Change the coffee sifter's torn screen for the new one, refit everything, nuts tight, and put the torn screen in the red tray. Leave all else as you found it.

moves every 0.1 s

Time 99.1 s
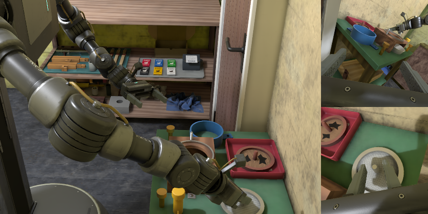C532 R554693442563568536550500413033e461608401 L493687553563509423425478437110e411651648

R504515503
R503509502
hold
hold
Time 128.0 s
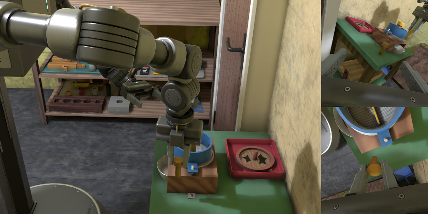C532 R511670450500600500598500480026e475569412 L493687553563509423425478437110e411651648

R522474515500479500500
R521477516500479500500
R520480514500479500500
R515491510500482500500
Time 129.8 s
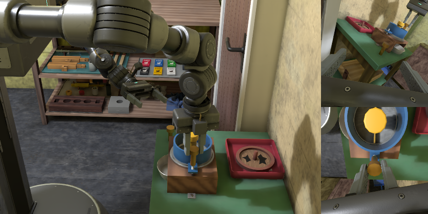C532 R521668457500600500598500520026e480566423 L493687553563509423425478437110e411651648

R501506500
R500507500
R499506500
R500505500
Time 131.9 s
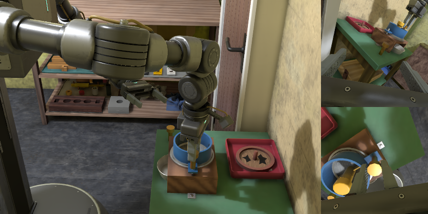C532 R521671457500600500454500411026e479578420 L493687553563509423425478437110e411651648

R500501500499565500500e501500502
R500501500499565500500e501501502
R500501500500564500500e501499502 Le500500499
R500501500500565500500e501500502 Le501500500
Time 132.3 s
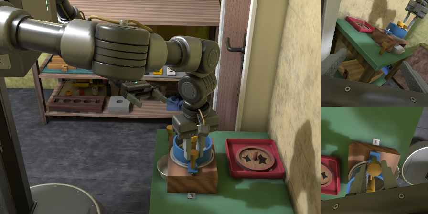C532 R521671457500600500403500475026e479578419 L493687553563509423425478437110e410651648

R500501500500564500500e501499502 Le501501500
R500501501500565501500e501501502
R500501501500565501500e501501502
R500501501500564501500e500501502
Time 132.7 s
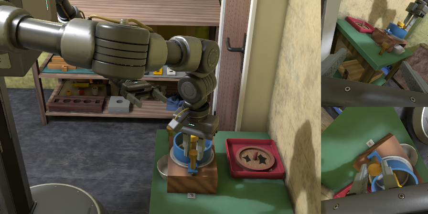C532 R521671457500600500417500555026e479578420 L493687553563509423425478437110e411651648

R501501501500562500500e501500502 Le500502500
R501501500500556500500
R501501500500545500510
R501501500500527500508
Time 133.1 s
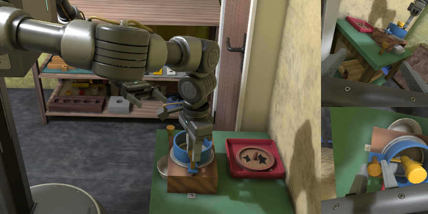C532 R521671457500600500474500596027e479579420 L493687553563509423425478437110e411651648

hold
hold
R499500500500497500500
R499500500500481500500e502493501
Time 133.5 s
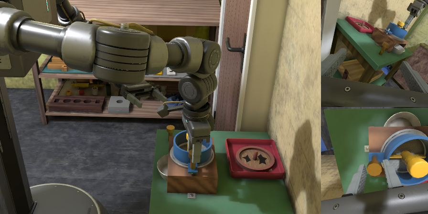C532 R521671457500600500484500599034e479580420 L493687553563509423425478437110e410651648

R500500500500463500500
R500499500500447500500
R500499501500440500500
R499500500500436501500e502487505
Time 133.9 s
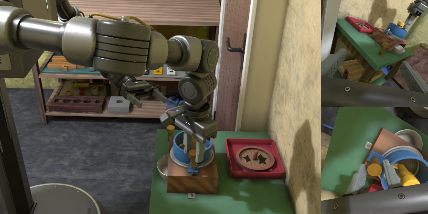C532 R521671457500600500432500573034e480576420 L493687553563509423425478437110e410651648

R500500500500435501500 Le502498500
R500500500500435500500
R501499500500435500500
R500500500500435500500
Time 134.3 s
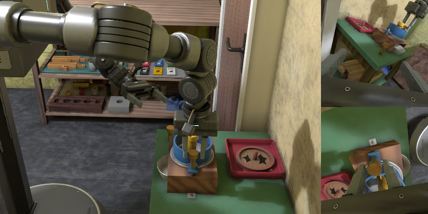C532 R521671457500600500400500509034e481571423 L494687553563509423425478437110e411651648

R500499500500435500500
R499500500500436500500e500495501
R500500500500436500500e500500500
R500500500501436500500e499502497
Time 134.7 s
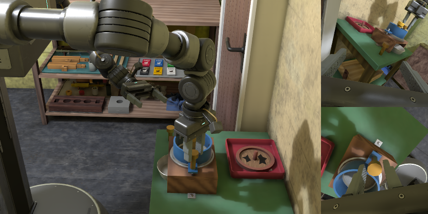C532 R521671457500600500434500425034e481569424 L493687553563509423425478437110e411651648

R500500500500435500500e500500500
R500500500500435500500e500500500
R500500500500435500500
R500500500500436500500e500501500
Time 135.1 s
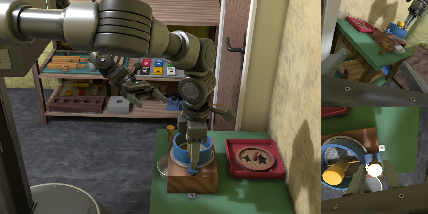C532 R521671457500600500512500401034e481568424 L493687553563509423425478437110e411651648

R500499500500436500500
R500500500500435500500e499503497
R500500500500436500500e500501500
R500500500500435500500e500504499
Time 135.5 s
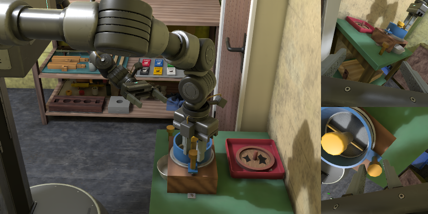C532 R521671457500600500581500442034e481569424 L493687553563509423425478437110e411651648

R500499500500436500500e500500500
R500500500500445500500
R500500499500456501500
R500500500500474500500
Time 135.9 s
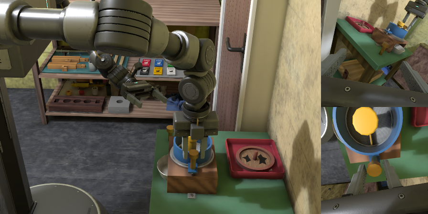C532 R521671457500600500599500510034e481568424 L493687553563509423425478437110e411651648

R500500500500488500500
hold
R500499500500500500465
hold
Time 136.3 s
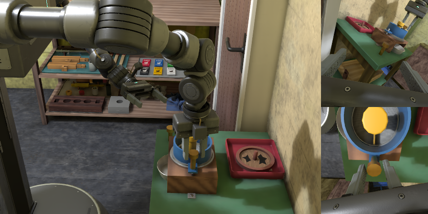C532 R521671457500600500598500521034e481567425 L493687553563509423425478437110e411651648

hold
R500500500
hold
hold
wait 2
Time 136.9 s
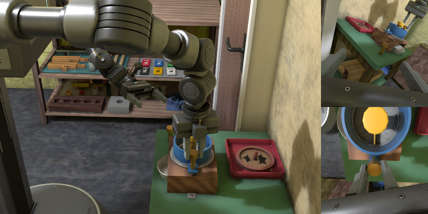C532 R521671457500600500598500521026e481567425 L493687553563509423425478437110e411651648

R500500500500518500500
R500500500500538500500
R500500500500554500500
R500500500500561500500
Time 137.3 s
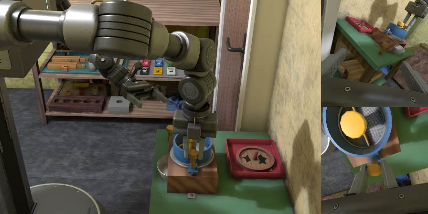C532 R521671457500600500596500473026e481570423 L493687553563509423425478437110e411651648

R500500500500563500500
R500500500500565500500
R500500500500564500500
R500500500500564500500
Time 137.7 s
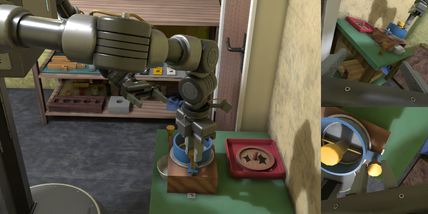C532 R521671457500600500545500411026e480575421 L493687553563509423425478437110e411651648

R500500500500565500500
R500500500500565500500e501505498
R500500500500565500500
R500500500500565500500e502498501
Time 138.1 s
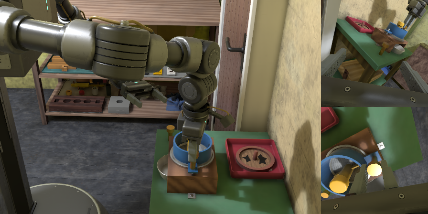C532 R521671457500600500473500404026e479578420 L493687553563509423425478437110e411651648

R500500500499565500500 Le500500500
R500500500499565500500e501495503
R500500500499565500500
R500500500499564500500e502497502
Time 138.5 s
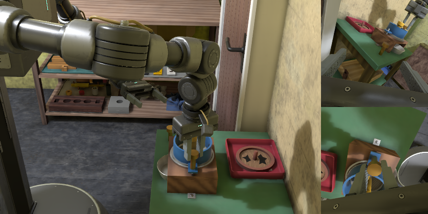C532 R521671457500600500406500465026e479578420 L493687553563509423425478437110e411650648

R500500500499565500500e500502501
R500500500499565500500e502497503
R500500500499564500500e502500502
R500500500500564500500e501497503
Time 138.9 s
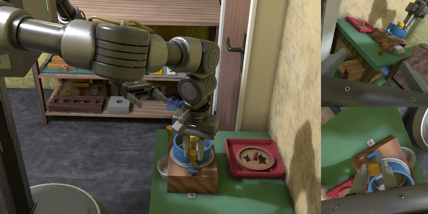C532 R521671457500600500411500545026e479578419 L493687553563509423425478437110e411651648

R500500500500565501500 Le500500500
R500500500500563501500e501497502
R500500500500556501500
R500500500500544501510
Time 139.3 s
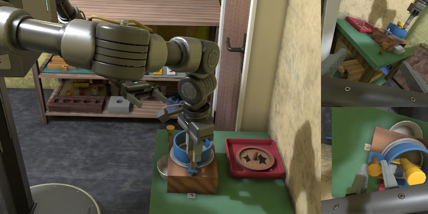C532 R521671457500600500467500595026e479578420 L493687553563509423425478437110e411651648

R500500500500527501508
R500500500500512501500
hold
R500500501500497500500
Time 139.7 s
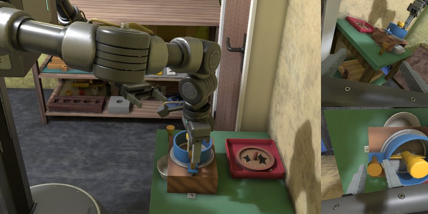C532 R521671457500600500484500599034e479580420 L493687553563509423425478437110e411651648

R500500500500481500500e501493502
R500500500500463500500
R500500500500448500500
R500500500500439500500
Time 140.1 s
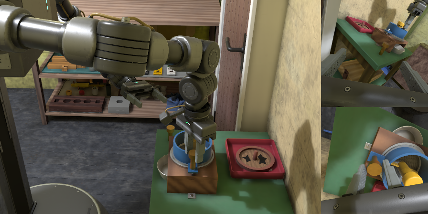C532 R521672457500600500440500580034e480577421 L493687553563509423425478437110e411651648

R499500500500436500500e502485505
R500499500500435500500
R500499500500435500500
R500500500500435500500
